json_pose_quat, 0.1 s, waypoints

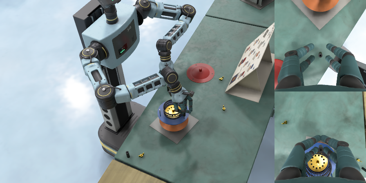R 580 -151 983, 40 0 -92, 3 -100 1, 0, tips 18 -5 131, 19 8 130, -19 16 131, -19 -13 131. L 352 35 893, 25 -32 -91, -79 -62 0, 30, tips 19 23 131, 19 -23 131, -19 -23 131, -19 23 131. Base. Camera 1097 -1034 2292, -46 49 -74, 81 57 -13
{"right": {"position": [0.580, -0.151, 0.983], "rotation": [0.003, 0.979, 0.018, 0.205], "gripper": 0.000, "thumb": [0.018, -0.005, 0.131], "index": [0.019, 0.008, 0.130], "middle": [-0.019, 0.016, 0.131], "ring": [-0.019, -0.013, 0.131]}, "left": {"position": [0.352, 0.035, 0.893], "rotation": [0.090, 0.880, -0.428, 0.186], "gripper": 0.030, "thumb": [0.019, 0.023, 0.131], "index": [0.019, -0.023, 0.131], "middle": [-0.019, -0.023, 0.131], "ring": [-0.019, 0.023, 0.131]}, "base": [0.000, 0.000, 0.000]}

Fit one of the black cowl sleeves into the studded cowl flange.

{"right": {"position": [0.580, -0.151, 0.969], "rotation": [0.005, 0.978, 0.016, 0.206], "thumb": [0.018, -0.003, 0.130], "index": [0.019, 0.005, 0.130], "middle": [-0.019, 0.011, 0.129], "ring": [-0.019, -0.008, 0.129]}, "left": {"rotation": [0.091, 0.878, -0.433, 0.185], "thumb": [0.019, 0.024, 0.131]}}
